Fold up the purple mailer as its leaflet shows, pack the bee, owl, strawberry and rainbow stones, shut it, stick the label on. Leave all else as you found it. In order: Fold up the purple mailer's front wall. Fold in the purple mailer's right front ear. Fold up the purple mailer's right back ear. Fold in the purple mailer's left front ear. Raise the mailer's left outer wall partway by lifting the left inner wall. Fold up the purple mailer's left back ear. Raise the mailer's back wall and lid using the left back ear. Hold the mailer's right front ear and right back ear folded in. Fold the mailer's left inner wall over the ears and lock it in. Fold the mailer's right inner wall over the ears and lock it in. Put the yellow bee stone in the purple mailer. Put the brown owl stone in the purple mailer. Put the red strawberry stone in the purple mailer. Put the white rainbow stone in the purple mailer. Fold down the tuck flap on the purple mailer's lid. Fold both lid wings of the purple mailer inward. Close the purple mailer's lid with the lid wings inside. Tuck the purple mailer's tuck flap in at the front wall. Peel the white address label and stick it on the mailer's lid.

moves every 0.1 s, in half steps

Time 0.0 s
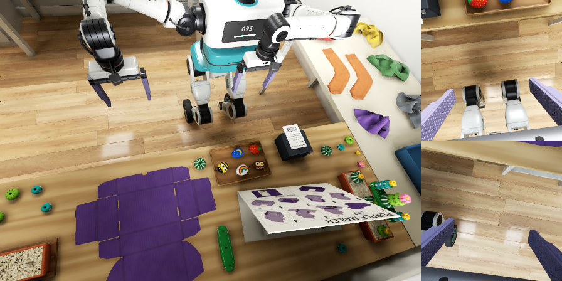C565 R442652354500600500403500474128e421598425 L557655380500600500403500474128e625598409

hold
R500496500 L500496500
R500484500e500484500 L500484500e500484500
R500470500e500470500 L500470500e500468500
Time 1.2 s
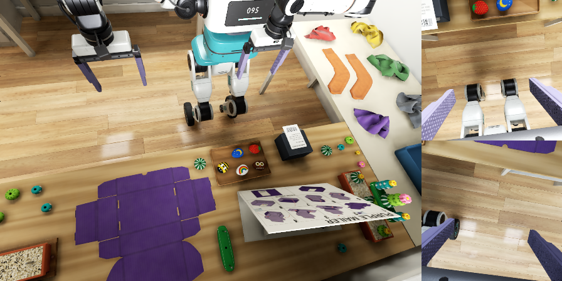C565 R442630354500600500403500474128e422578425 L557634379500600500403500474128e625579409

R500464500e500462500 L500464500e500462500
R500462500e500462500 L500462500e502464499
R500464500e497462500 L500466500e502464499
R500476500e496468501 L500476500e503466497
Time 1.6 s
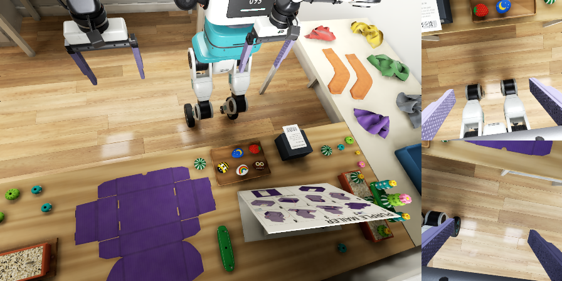C565 R442623354500600500403500474128e422570425 L557626380500600500403500474128e625570409

L500490500
hold
hold
R500496500
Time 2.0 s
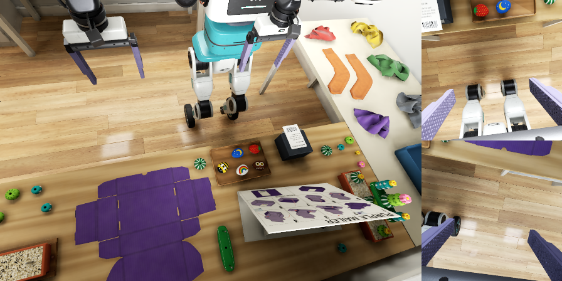C565 R442622354500600500403500474128e421568425 L557625379500600500403500474128e625568409

hold
L505504496
L529530478500494500500
L555556460500488500500
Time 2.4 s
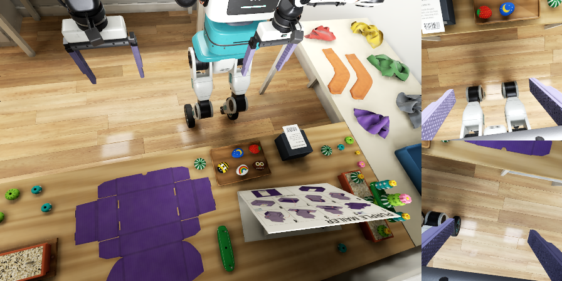C565 R442622354500600500403500474128e421568425 L561630376500600500404500472128e627570409

L566570451500484500500
L566572448500484500500
L564570449500486500500
L567570449500486500500
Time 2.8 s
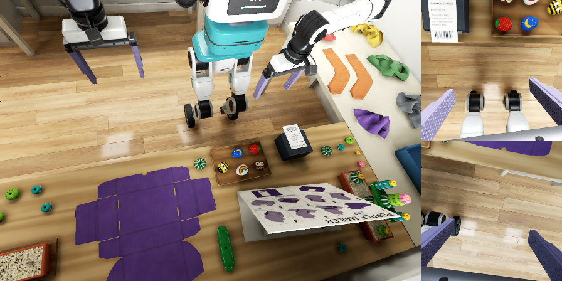C565 R442622354500600500403500474128e421568425 L576645365500600501408500461128e636579408

L567570449499486498500
L566570448497486500500
L564570449499486498500
L567570449499486498500e514530501
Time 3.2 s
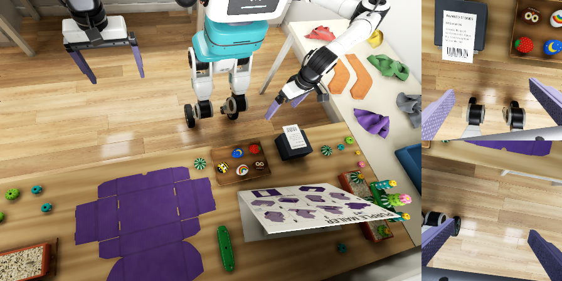C565 R442622354500600500403500474128e421568425 L590661355500600501413500451128e642589409

L564570449500488500500
L562564453498490501500
L538540471
hold
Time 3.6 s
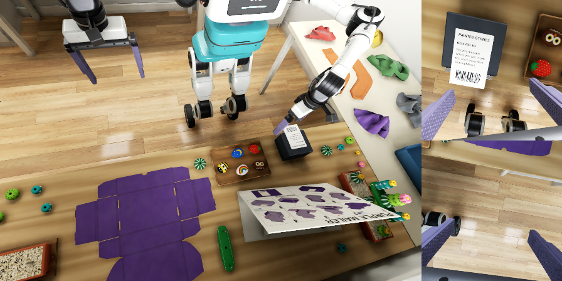C565 R442622354500600500403500474128e421568425 L601672347499600500416500446128e643595408

hold
L500498500499500498500
hold
R498504501
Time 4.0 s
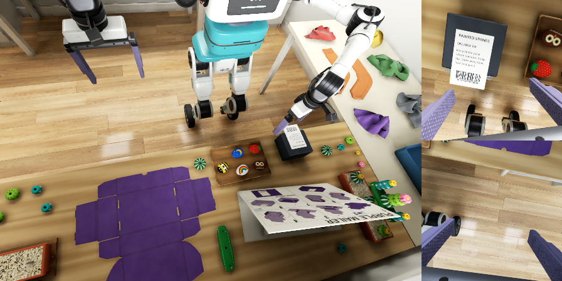C565 R442622354500600500403500474128e421568425 L601672347500600500416500446128e643595408

R498514504502504499500
R496526508503510495500
R496540514505512493500
R500556518506514492500e478546502
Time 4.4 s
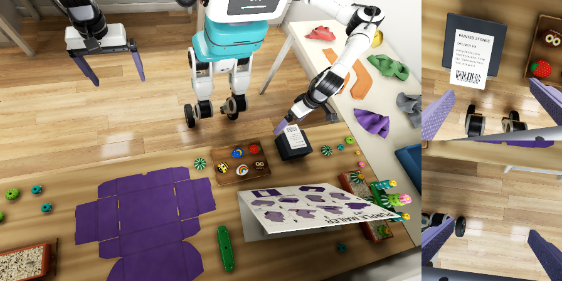C565 R441629356504600502402504481128e419572426 L601672347500600500416500446128e643595408

R508570519509518492500e477556501
R521580522512518490500e478568495
R535588523514518488500e480580491
R552596525514516488500e486584483
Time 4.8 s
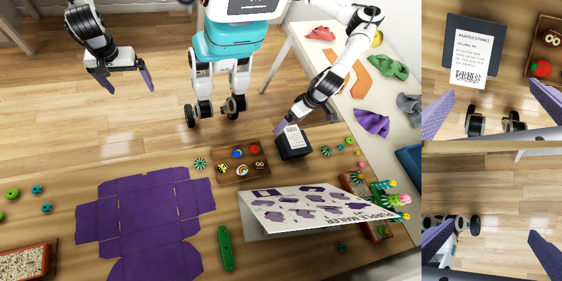C565 R447647361513599510401513496128e414587425 L601672347500600500416500446128e643595408

R572598524515512490500e492590475
R593592521515508490500
R614586522514504491500e511594454
R629576523512500493500e527590441
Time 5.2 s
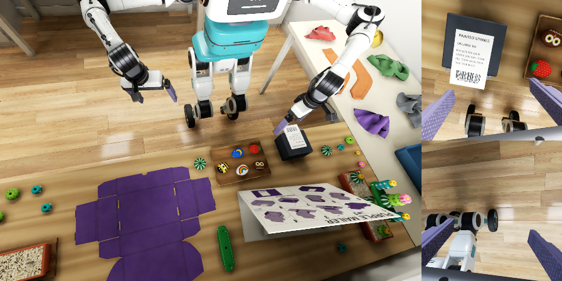C565 R469667366520596520402520503128e415607417 L601672347500600500416500446128e643595408

R641560523509494495500e537578432
R646546529506490498500e549566425 L500500500
R646532535501486502500e557550421
R640520540497484503500e567540421
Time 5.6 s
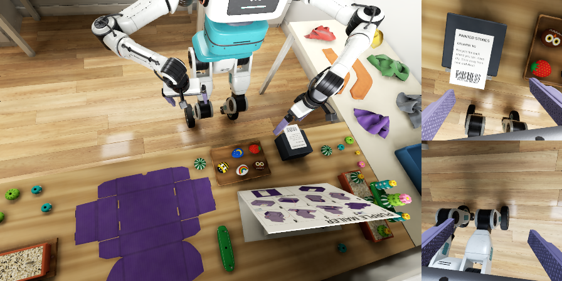C565 R500677373517595525402519495128e426622401 L601672347500600500416500446128e643595408

R630512543493482504500e574530423
R617506546489482506500e578514425
R599500547485482507500e579498429
R581496544484482506500e572488440
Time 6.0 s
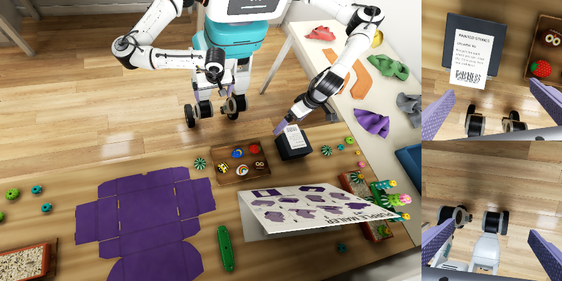C565 R524677383508598518403512479128e443626384 L601672347500600500416500446128e643595408

R566498541484482506500e571484448
R552498537484484506500e565480456
R537498532484488506500e559474464
R526498525485490504500e551478473
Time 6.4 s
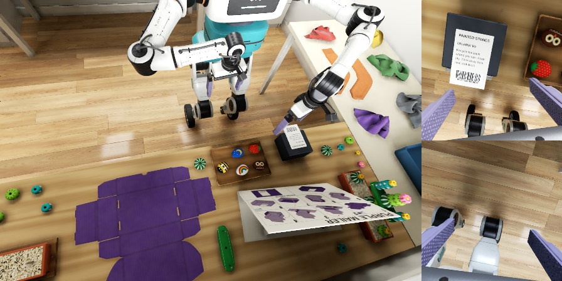C565 R534677391502600506405504468128e458621374 L601672347500600500416500446128e643595408

R518498519490492503500e541480481
R512500514493494504500e530482486
R506500508496496501500
R503500503497498500500
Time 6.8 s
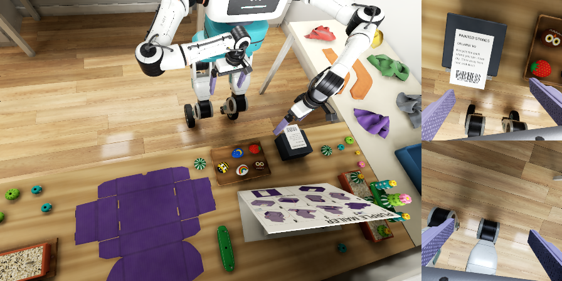C565 R537677394500600500407500464128e465618371 L601672347500600500416500446128e643595408

hold
hold
hold
B500500497
B500500491
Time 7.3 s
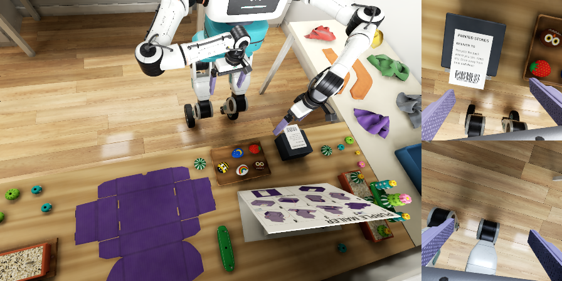C565 R536677394500600500407500465128e465618371 L600672346500600500415500447128e643595408

R500500500 B500500483
B500500474
L497500500 B500500465
B500500458
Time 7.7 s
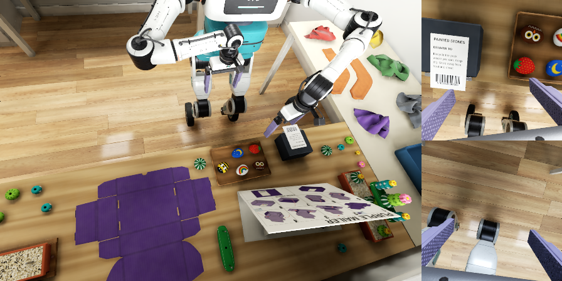C565 R529677395500600500404500473128e458618377 L589672342500600500411500454128e638595401

B500500451
B500500444
R498500501 L499500498 B500500438
B500500433
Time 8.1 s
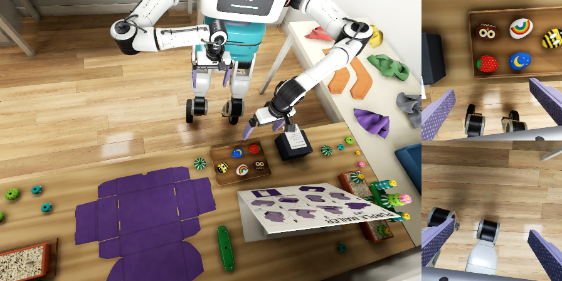C565 R516677398500600500400500490128e443618393 L565672336500600500404500471128e625595386

B500500429
B500500425
B500500422
B500500419
